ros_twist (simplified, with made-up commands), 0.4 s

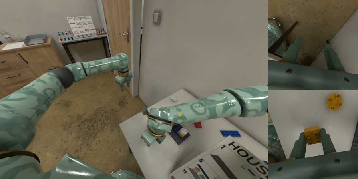R 333 -9 813, 1 1 -100, 86 -52 0, 31. L 588 236 853, 1 -1 -100, 94 -34 1, 52. Base. Camera 173 27 1302, 66 23 -71, 32 -95 0

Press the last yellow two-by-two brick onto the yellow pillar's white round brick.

right_twist: {linear: {x: 0.090, y: -0.158, z: 0.084}, angular: {x: 0.01, y: 0.02, z: -0.17}}
right_gripper: {position: 0.021}
left_twist: {linear: {x: 0.000, y: 0.000, z: 0.000}, angular: {x: 0.00, y: 0.00, z: 0.00}}
left_gripper: {position: 0.052}
cmd_vel: {linear: {x: 0.000, y: 0.000}, angular: {z: 0.000}}
